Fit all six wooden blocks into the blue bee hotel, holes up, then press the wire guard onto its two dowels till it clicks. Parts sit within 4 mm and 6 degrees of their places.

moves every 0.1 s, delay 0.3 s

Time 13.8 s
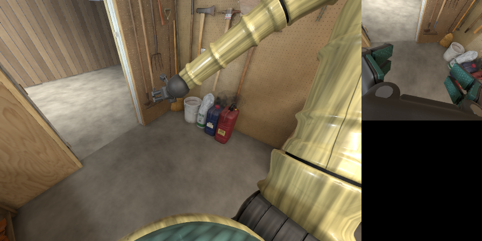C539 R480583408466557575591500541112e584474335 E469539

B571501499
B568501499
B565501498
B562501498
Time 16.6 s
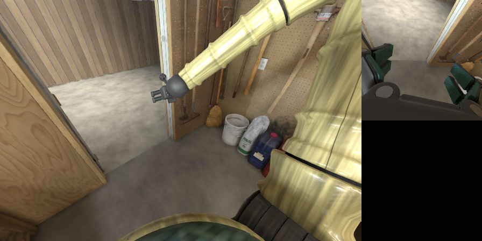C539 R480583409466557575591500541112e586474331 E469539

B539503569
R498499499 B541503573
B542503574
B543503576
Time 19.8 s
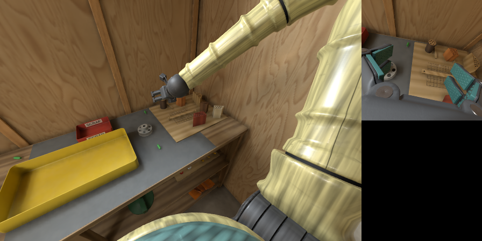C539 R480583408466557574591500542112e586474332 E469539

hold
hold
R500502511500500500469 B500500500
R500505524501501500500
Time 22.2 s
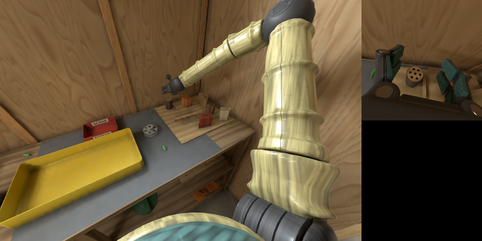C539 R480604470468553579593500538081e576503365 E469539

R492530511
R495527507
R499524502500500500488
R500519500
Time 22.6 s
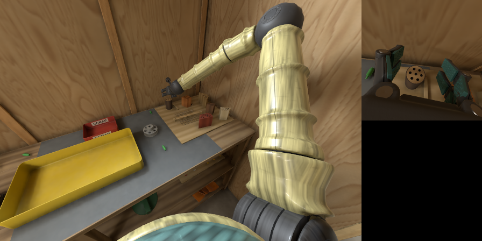C539 R478613473469553579593499537081e572510371 E469539

R500514499
R499508499500500500500
hold
hold
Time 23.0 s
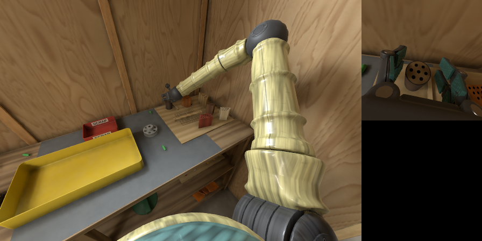C539 R477623475469554579593499537069e572517375 E469539

R500499499500500500481
R500500499
hold
hold
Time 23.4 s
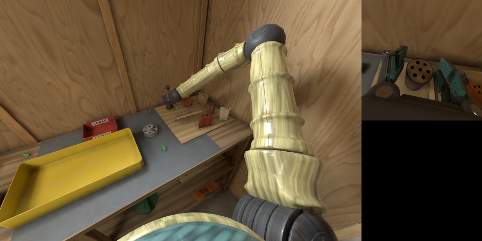C539 R477625475469554579593499537068e572518375 E469539

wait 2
R500490500
R500479500
R499465499e494472486
R498457498e492465481
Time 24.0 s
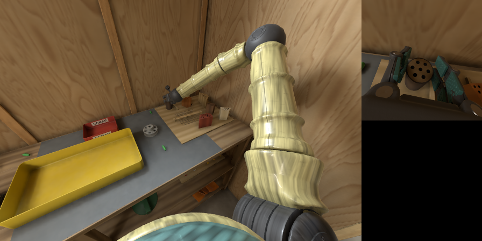C539 R477625475469553579593499537054e572518375 E469539

R499452496e491462477
R501452492500501500500
R502456483500503500500
R503463472499505499500
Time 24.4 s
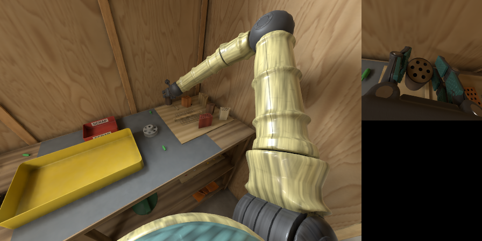C539 R477609474469553578593499537054e570504367 E469539

R503476464499507499500
R503487459500507500500
R504497465500506500500e501485485
R504501474500505500500e497488489
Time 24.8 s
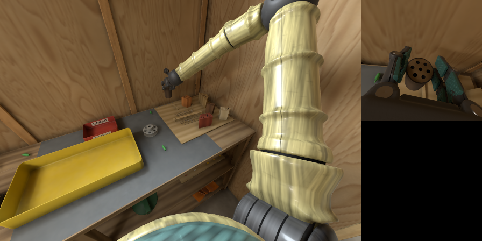C539 R478593467472554579594499534054e569491358 E469539

R501501486e497494495
Re499498499
hold
hold
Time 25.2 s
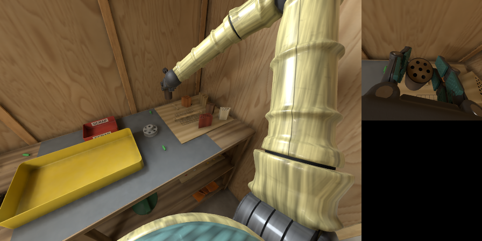C539 R480590452479554582597500525054e570484351 E469539

hold
B500500504
B500500510
B500500518
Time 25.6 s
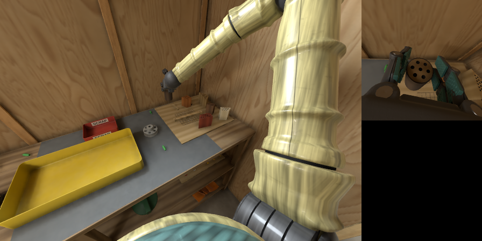C539 R480590452480554582597500525054e569484351 E469539

B500500526
R498499499 B500500533
R497499499 B500500540
B500500546
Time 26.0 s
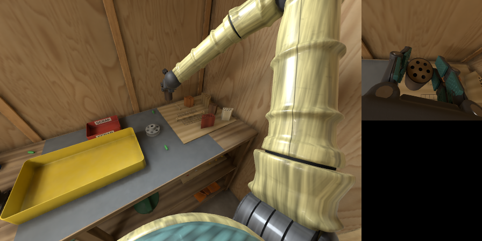C539 R480590452479554582597500525054e570484351 E469539

B500500552
R499499499 B500500558
B500500564
R498499499 B500500568
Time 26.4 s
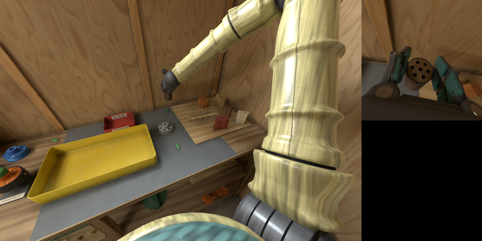C539 R480590452480554582597500525054e566484352 E469539

B500500572
B500500576
B499500579
B499500581
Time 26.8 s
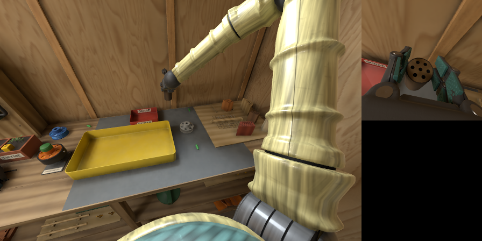C539 R480590452480554582597499525054e565484352 E469539

R499499498 B500500583
B500500584
B500500584
R500499499500499500500 B500500583
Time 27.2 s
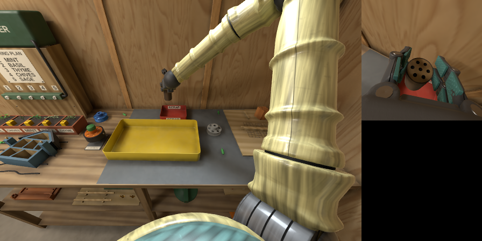C539 R479590452480554582597499525054e569484351 E469539

B500500582
B500500580
B500500578
B500500575
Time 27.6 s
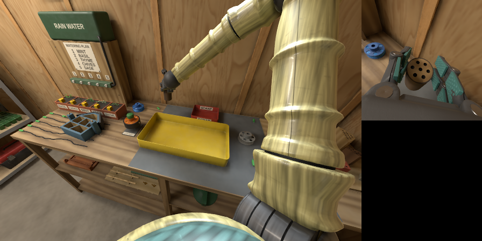C539 R479590452479554582597499525054e569484351 E469539

B499500571
B499500566
R501499499500500500500 B500500561
B500500556
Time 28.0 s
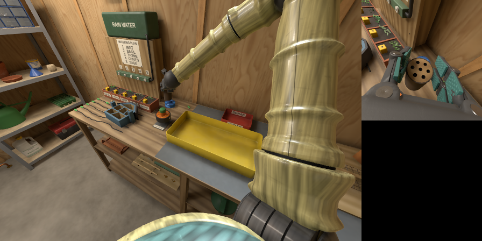C539 R479590452479554582597499525054e566484352 E469539

B500500550
R501498499 B500500544
B500500537
R501499499 B500500530
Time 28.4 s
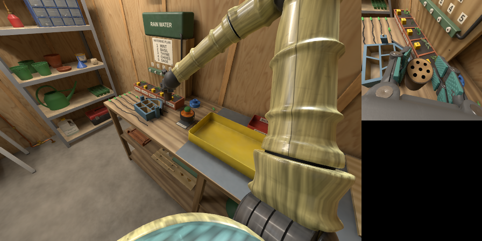C539 R480591452479554581597499525054e567484352 E469539

B500500522
R501500500 B500500515
R502499500 B500500508
hold
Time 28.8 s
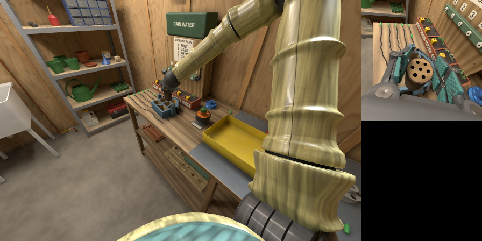C539 R480590452479554582597499525054e569484351 E469539

R501499499
hold
hold
R499500501
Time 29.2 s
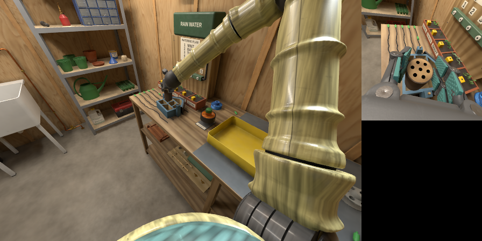C539 R480590452479554582597499525054e570484351 E469539

R498501512500502500500
R497502525500504500500
R496505538500506500500
R495506547501508500500
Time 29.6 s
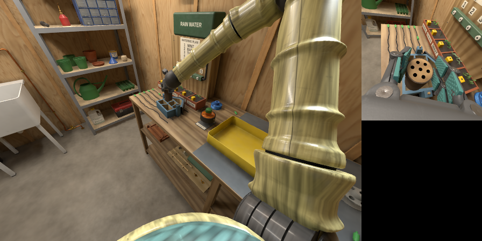C539 R480590453479554582597499525054e568484352 E469539

R494506550501508500500e461514518
R494506548502508500500
R496507537502507500500
R498508525501504500500
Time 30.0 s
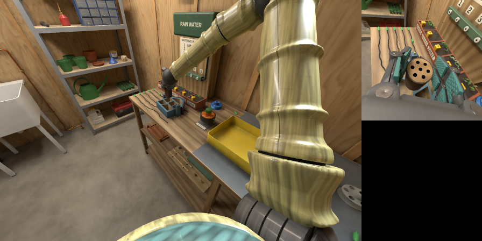C539 R479593470488554583599500515054e555489358 E469539

R499505513501502500500
hold
R498499498
hold
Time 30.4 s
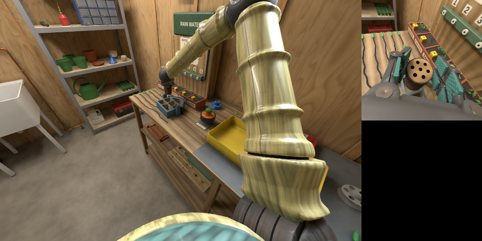C539 R477596485494553585600499507054e546495364 E469539

R501499499
R501500500
R500503500499500500500
R499510500498501499500
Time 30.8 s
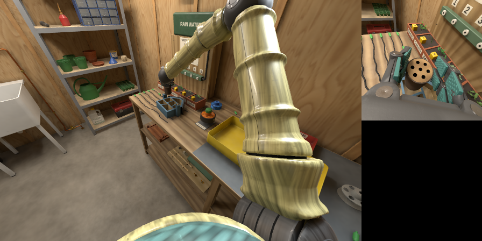C539 R476596485495552585600499507054e546495364 E469539

R499516499
R499519499500501500500
R500519499
R500519499e496510507
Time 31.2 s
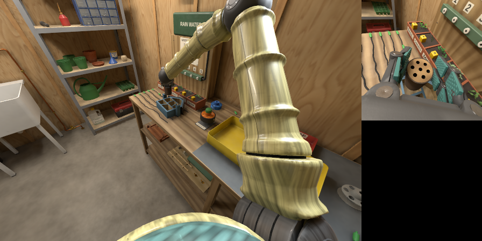C539 R477598485495554584600499506054e545496365 E469539

R500514499e496507505
R499506499e498503502
Re500501501
hold
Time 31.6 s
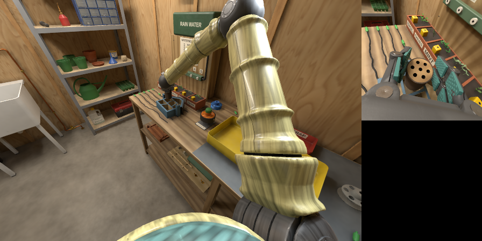C539 R477607485496554584600499505054e544501368 E469539

hold
hold
hold
R499498498
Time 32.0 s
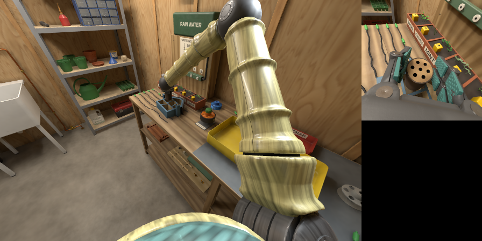C539 R477609485496554584600499505054e544502369 E469539

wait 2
R499499500
hold
R499500499
R500504500
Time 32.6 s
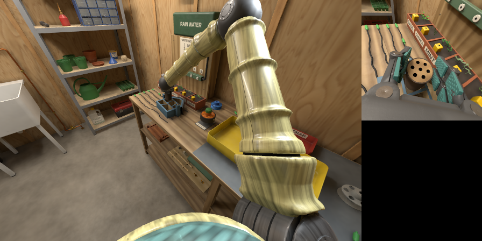C539 R476609485496554584600499505054e543501369 E469539

R500509500499500499500
R500513500
R499514500
R499518500
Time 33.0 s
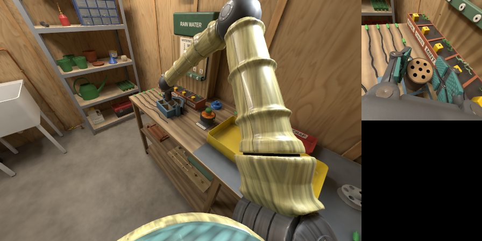C539 R476610485496554584600499505054e543503369 E469539

R500522499
R500521500
R500517500
R500508499
